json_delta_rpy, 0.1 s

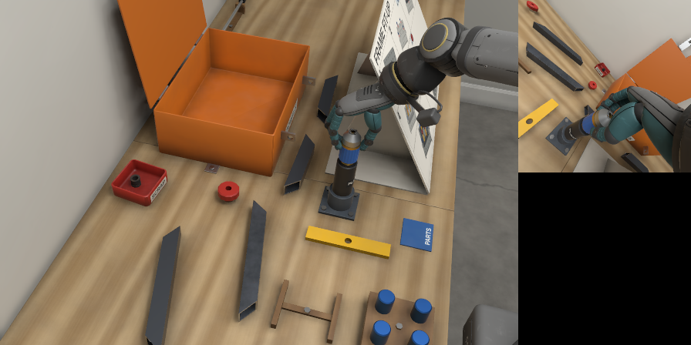R 412 -242 1008, 0 1 -100, 100 2 0, 24, tips 12 20 104, 21 56 105, 5 56 105. Base. Camera 388 436 1608, 17 -68 -71, -96 -27 3

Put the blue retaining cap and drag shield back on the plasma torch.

{"arm": {"rotation": {"roll": -0.1, "pitch": 0.0, "yaw": -8.5}, "grip": 0.11}}
